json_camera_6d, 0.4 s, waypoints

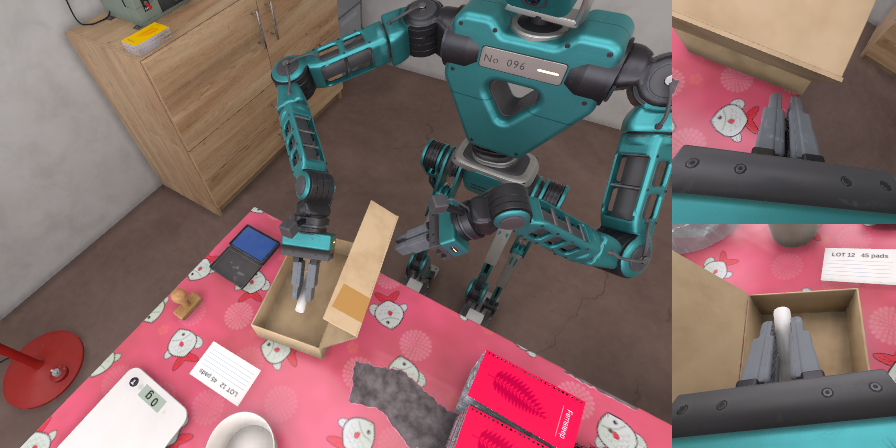R -64 136 743, -11 99 7, -97 -12 19, 16. L 133 41 744, -71 33 63, 14 -80 58, 8. Camera 778, -8 -60 -80
{"right": {"position": [-0.064, 0.136, 0.743], "rotation": [-0.195, 0.045, -0.980, -0.974, -0.125, 0.188], "gripper": 0.016}, "left": {"position": [0.133, 0.041, 0.744], "rotation": [-0.695, -0.498, -0.518, 0.139, -0.800, 0.583], "gripper": 0.008}}

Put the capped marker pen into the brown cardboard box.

{"right": {"position": [-0.061, 0.155, 0.768], "rotation": [-0.198, 0.046, -0.979, -0.973, -0.125, 0.191], "gripper": 0.000}, "left": {"position": [0.133, 0.041, 0.744], "rotation": [-0.695, -0.499, -0.518, 0.140, -0.800, 0.583], "gripper": 0.009}}
